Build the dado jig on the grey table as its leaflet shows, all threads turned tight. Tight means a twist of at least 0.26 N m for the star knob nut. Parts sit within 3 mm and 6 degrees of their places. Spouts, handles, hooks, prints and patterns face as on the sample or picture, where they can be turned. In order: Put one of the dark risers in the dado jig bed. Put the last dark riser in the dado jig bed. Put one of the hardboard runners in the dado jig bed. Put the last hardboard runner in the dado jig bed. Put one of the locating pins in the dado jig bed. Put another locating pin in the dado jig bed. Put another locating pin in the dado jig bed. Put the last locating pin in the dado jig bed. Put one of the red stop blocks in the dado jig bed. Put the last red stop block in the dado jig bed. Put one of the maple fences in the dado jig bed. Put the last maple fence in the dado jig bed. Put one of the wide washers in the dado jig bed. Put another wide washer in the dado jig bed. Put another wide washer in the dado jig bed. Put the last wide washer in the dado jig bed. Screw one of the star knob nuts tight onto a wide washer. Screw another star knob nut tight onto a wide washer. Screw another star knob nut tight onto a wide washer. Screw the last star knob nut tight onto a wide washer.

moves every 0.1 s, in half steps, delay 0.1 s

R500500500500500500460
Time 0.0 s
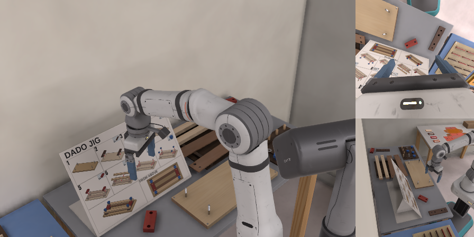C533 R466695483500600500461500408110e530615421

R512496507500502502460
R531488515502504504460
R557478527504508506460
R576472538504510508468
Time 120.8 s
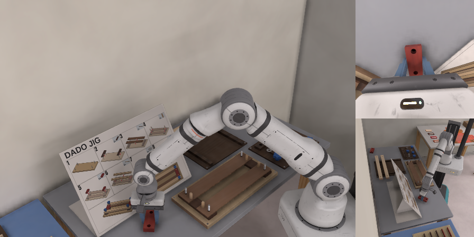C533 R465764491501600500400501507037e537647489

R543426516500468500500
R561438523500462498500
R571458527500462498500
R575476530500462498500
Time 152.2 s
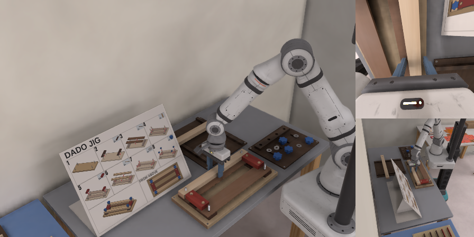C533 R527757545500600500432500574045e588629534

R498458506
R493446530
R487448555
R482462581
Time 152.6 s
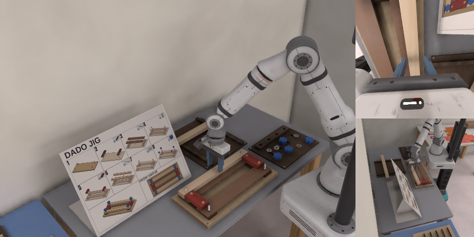C533 R526749548500600500432500573045e592627534

R478480595
R475494601
R477498601
R477498601
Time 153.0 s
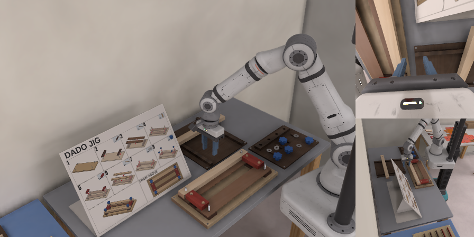C533 R522744566500600500432500574045e591629542

R477498601
R477500601
R475502601
R475502601502502500500
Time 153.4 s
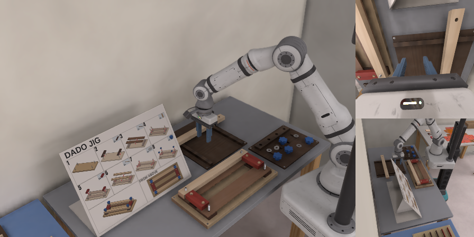C533 R518744585500600499432501574045e586635552

R477504601
R477510599
R480520591
R485530567
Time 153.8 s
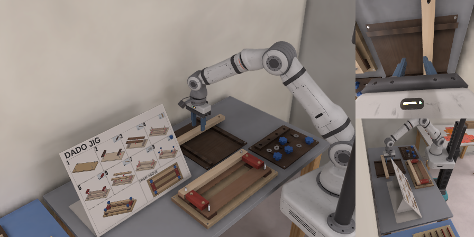C533 R512745609500600500433500574045e581644564

R490530542
R495516518
hold
hold
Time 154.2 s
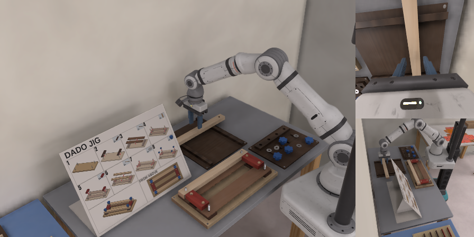C533 R509750620501600500433501574045e577652570

hold
R500500500
hold
R500516500
R500538498
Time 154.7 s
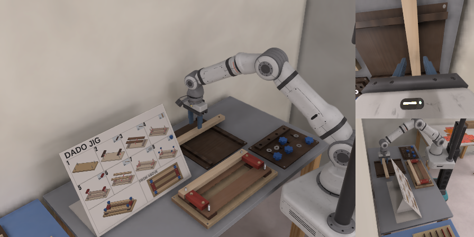C533 R509750620500600500433500574045e577652570

R500550498
R500544498
R502528500
hold
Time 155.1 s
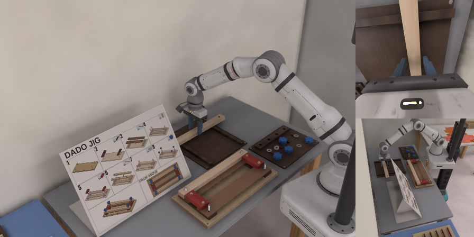C533 R509759619500600500433500574045e575655572

R500502500
hold
R500500500500500500460
R500498500500500500460
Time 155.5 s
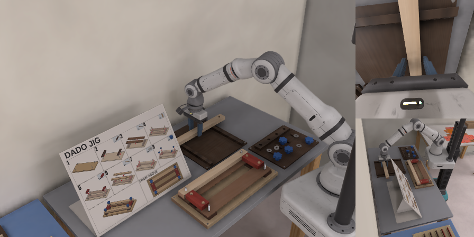C533 R509760619500600500433500574045e575656572

R500498500500500500460
R500500500500500500467
hold
R504484498
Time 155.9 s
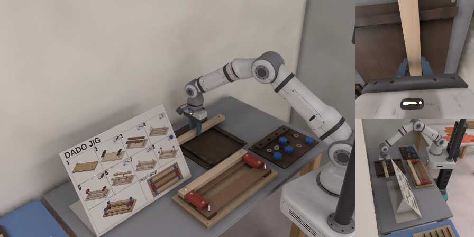C533 R509760619500600500433500574032e575656572

R508464494
R529450477
R558448455
R577458436
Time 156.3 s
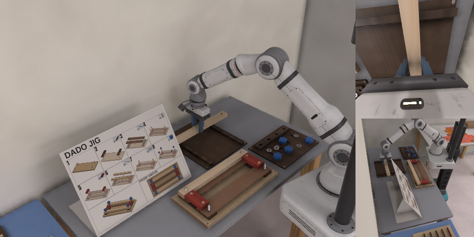C533 R514754616500600500433500574032e578651570

R581470428
R578482422
R574486419
R568488413
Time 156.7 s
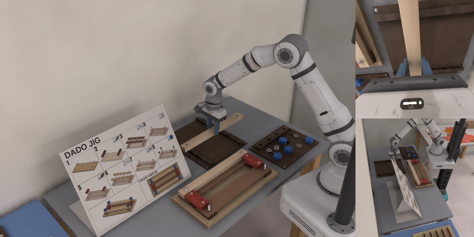C533 R528748603500600500433500574032e590635560

R560490409
R555492404
R549492400
R541490396
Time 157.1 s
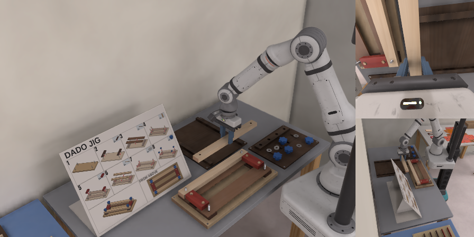C533 R543747581500600501433500574032e600626548

R531490395
R523490393
R515492391
R509492390
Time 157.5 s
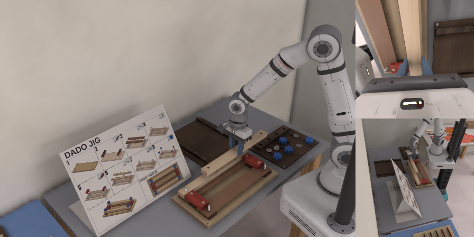C533 R549745562500600501433500574032e608620537

R501494390
R493496390
R487500389
R486508405498498500500
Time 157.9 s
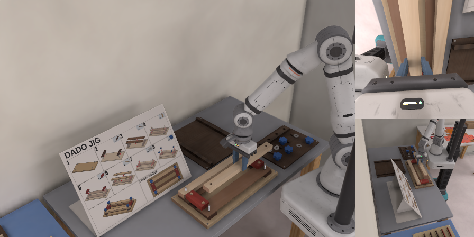C533 R550744536500600501433499574032e612618528

R487516429
R490514459
hold
hold
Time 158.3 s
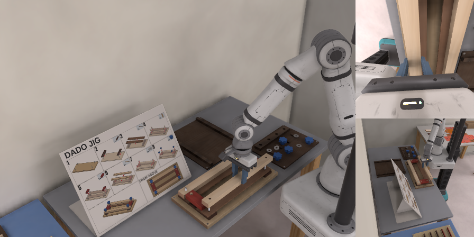C533 R548747523500600500432500574032e609619524

hold
R498498500
hold
hold
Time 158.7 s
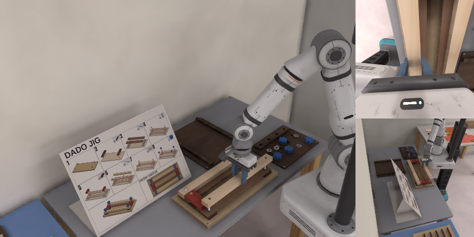C533 R547747523500600500432500574032e609619523

R498498500
hold
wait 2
R502502500
R502506500
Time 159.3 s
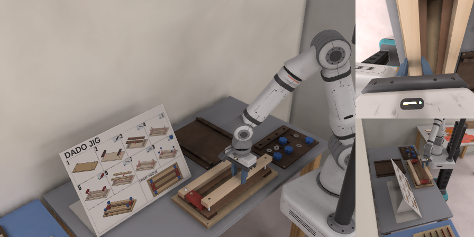C533 R547747523500600500432500574032e608619523

R502510500500502500500
R500510500
R500510500
R500510500
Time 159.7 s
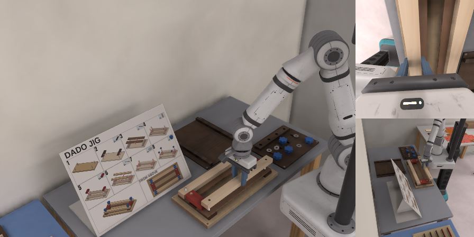C533 R548749523500600500433500574032e607619523

R500510500
R500510500
R502510500
R502510500
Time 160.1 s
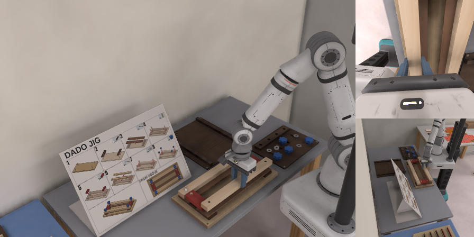C533 R547751523500600500433500574032e605620523

R500510500
R500510500
R500510500
R500510500
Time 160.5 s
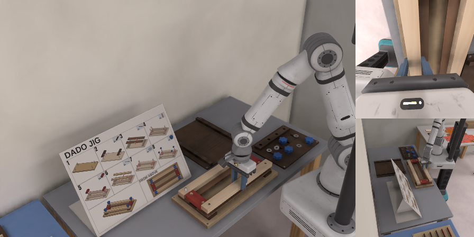C533 R547754523500600500433500574032e603621523

R500510500
R500510500
R500508500
R500504500
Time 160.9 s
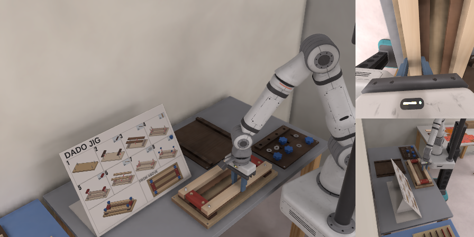C533 R547757523500600500433500574032e600622523

hold
hold
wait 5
R500500500500500500510
R500500500500500500509
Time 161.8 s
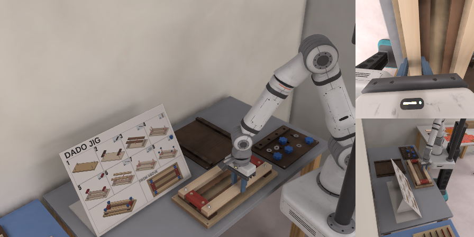C533 R547757523500600500433500574032e600622523

hold
hold
R500496500
R500474500
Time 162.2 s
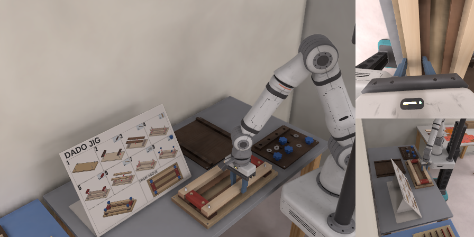C533 R547757523500600500433500574041e600622523

R500448500
R502432500
R502434500
R500458500
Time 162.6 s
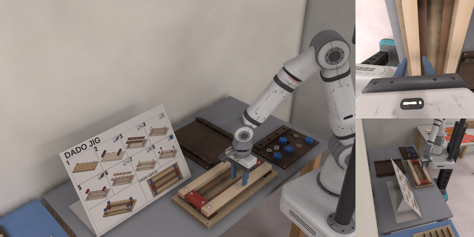C533 R548748523500600500433500574041e608619523

hold
hold
R500500500
hold
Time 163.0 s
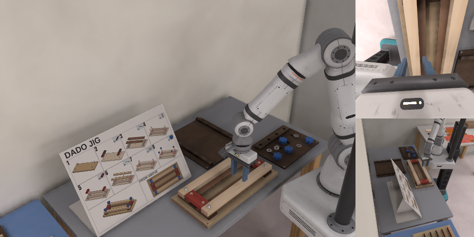C533 R547743523500600500433500574041e612618523

hold
B497500500
B488500500
B476500500
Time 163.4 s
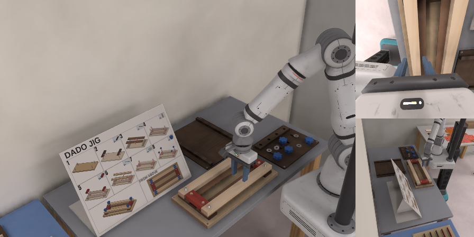C533 R548743522500600500433500574041e612618523

B467500500
B465500500
B470500500
B481500500
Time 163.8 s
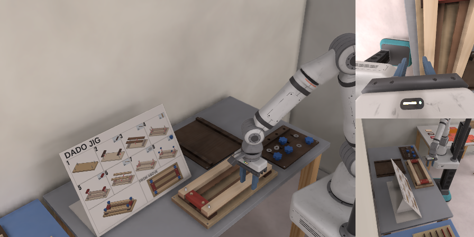C533 R555743510500600500433500574041e618618513

hold
hold
hold
hold
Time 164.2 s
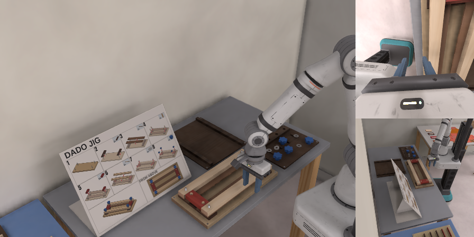C533 R556743508500600500433500574041e621618508

hold
hold
hold
hold
R511502523502500498490
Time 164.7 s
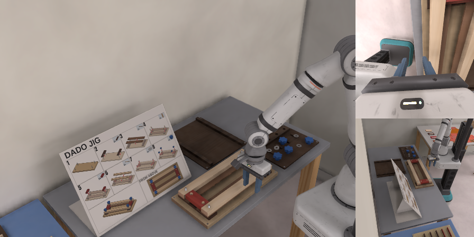C533 R556743508500600500433500574041e621618508

R524504547504500496500
R535504574504500492500
R542506590506500490500
R547508598506500490500
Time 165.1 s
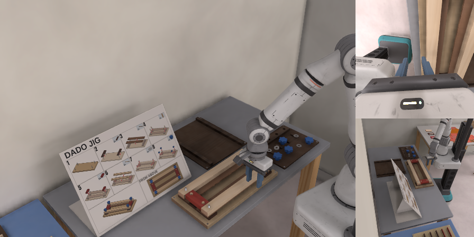C533 R561743517503600502433501574032e622617511

R549508598508500490500
R547506598508500490500
R547508600509500488500
R547508600509498488500
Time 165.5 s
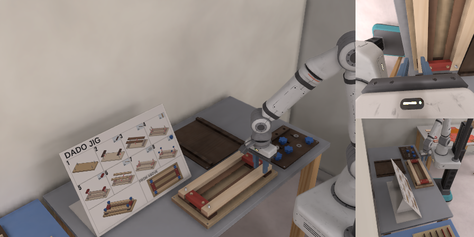C533 R570745537510599507433502574031e623617516

R547506600508498490500
R547506600508500490500
R547508600508500490500
R547510600509500488500
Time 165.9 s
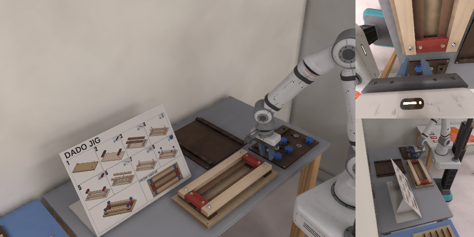C533 R580747558517598511433503574031e623618523

R547510598509500488500
R547516598508500490500
R544524592508498490500
R533532572508498492500
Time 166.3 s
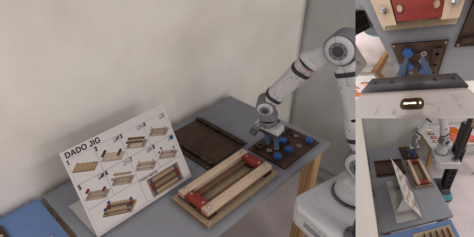C533 R590749579524596516433504575031e621621533

R522534547506500494500
R511522523
hold
R500500500
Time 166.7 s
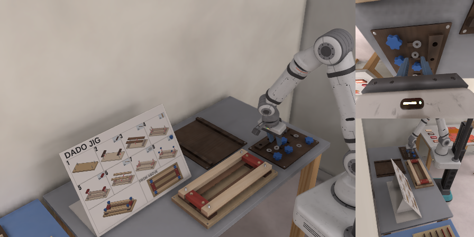C533 R596755590528594520433504575031e617624541

hold
R500504502
R504520504
R508538506
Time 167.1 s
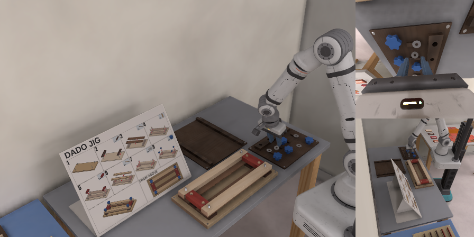C533 R596756590528594520433504574031e617625541

R508540506
R508530504
R506516500
hold
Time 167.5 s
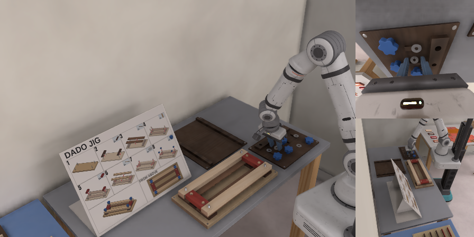C533 R597763592528594520433504575031e614628546

hold
R500502500498500498469
hold
hold
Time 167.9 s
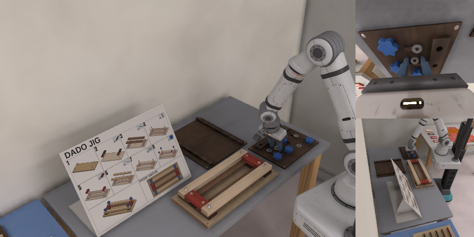C533 R597763592528594520433504574031e613628546

R500502500500500500500
hold
hold
R502504500
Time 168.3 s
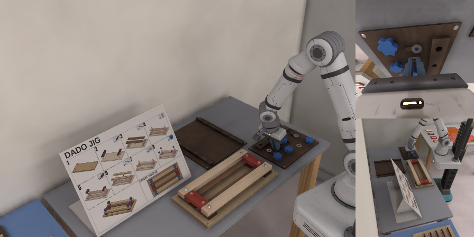C533 R597763592528594520433504574005e613628546

hold
R502500500
R502484500
R500464498500498500500
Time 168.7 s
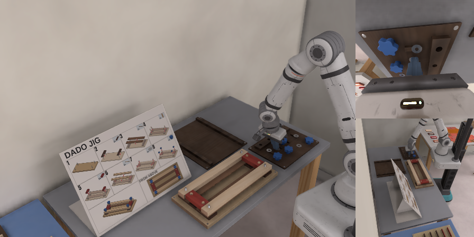C533 R597763592528594520433504574000e613628546

R487442485500492502500
R470432467498482504500
R450446446496476504500
R439466429494472506500
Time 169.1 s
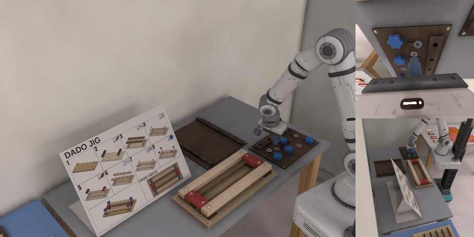C533 R594753588525594521429504570000e619623538

R432484421494470506500
R430490419494468506500
R430494419492468506500
R430498419492468506500
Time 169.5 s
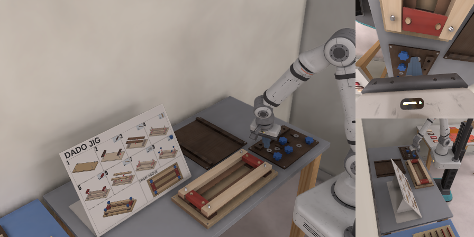C533 R581748572517596522415503553000e620620528

R428498417492468506500
R428498417490468506500
R430498417490468504500
R430498417492468504500
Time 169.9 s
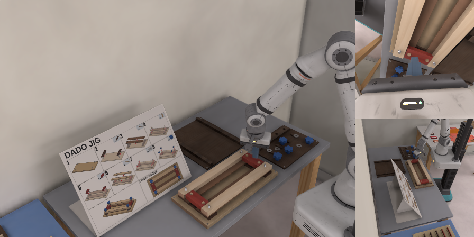C533 R566747555509598519405503531000e617620521

R430498417492468504500
R430498417490468504500
R430498417490468502500
R430498417490470502500
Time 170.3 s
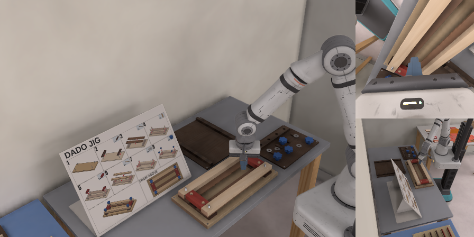C533 R552746537503599515400502508000e612621516

R430498415490470502500
R432498417490468502500
R432500417490468500500
R432500417490468500500
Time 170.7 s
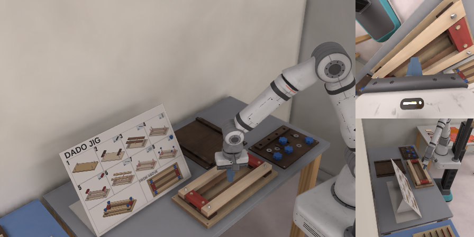C533 R537745520500600509401502485000e605624511

R432502417490468500500
R436506421492470500500
R447514435494476500500
R464520454494482500500
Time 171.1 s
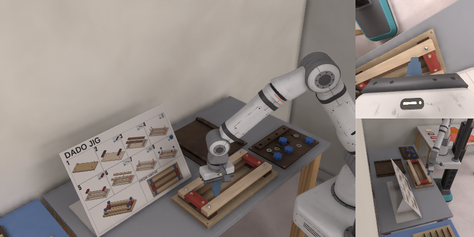C533 R525746504500600503406501465000e595630505

R483514477496490500500
R494506492
hold
hold
